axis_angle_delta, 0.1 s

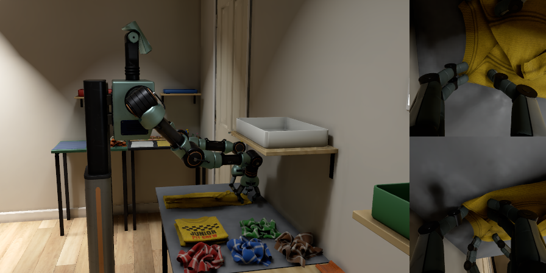R 592 -48 780, 1 27 -96, -97 24 6, 31, tips 0 -25 145, 12 23 146, -12 24 147. L 601 67 780, 0 -24 -97, -100 3 -1, 31, tips 0 25 145, 12 -23 147, -12 -23 146. Base. Camera -44 -1657 1413, 25 95 -18, 97 -25 1

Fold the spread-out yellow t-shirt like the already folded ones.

right position: 0.0 0.0 -0.3; gripper: 3.1; thumb: 0.0 0.0 0.0; index: 0.0 0.0 0.0; middle: 0.0 0.0 0.0
left position: 0.0 0.0 -0.3; rotation: -0.13 0.99 0.02 0.1; gripper: 3.1; thumb: 0.0 0.0 0.0; index: 0.0 0.0 0.0; middle: 0.0 -0.1 0.0
base: 0.0 0.0 0.0
